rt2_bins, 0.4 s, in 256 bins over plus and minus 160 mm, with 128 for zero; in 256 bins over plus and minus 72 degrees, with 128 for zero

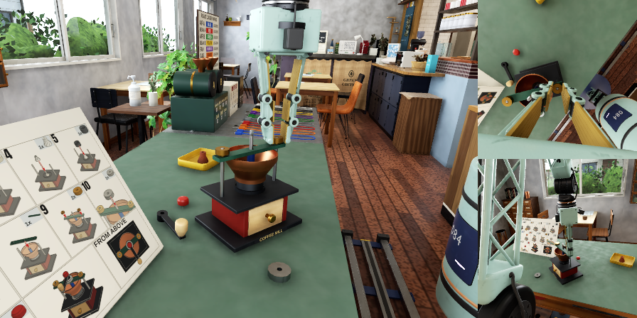R 544 -13 202, 0 0 -100, -91 -42 0, 25. Camera 503 673 380, 17 -93 -34, -98 -19 2

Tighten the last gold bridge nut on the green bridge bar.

0 128 128 128 128 128 65 255
